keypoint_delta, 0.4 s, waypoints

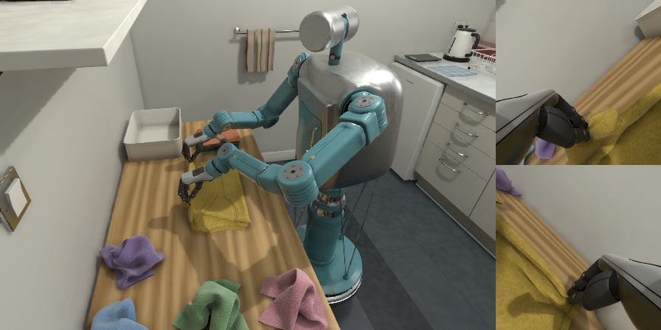R -246 726 1112, -26 97 -5, -94 -26 -20, 0, tips 13 42 124, 21 48 125, 4 51 126. L -206 693 819, -26 96 -5, 94 26 20, 0, tips 15 -38 125, 22 -51 126, 5 -49 125. Base. Camera 772, 0 56 83, 100 0 0

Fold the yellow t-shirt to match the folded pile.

R528504507479496495473488493t508541476i497476486m501486492 L546504508477494494479490494t505457476i495529483m500514492 B500500500
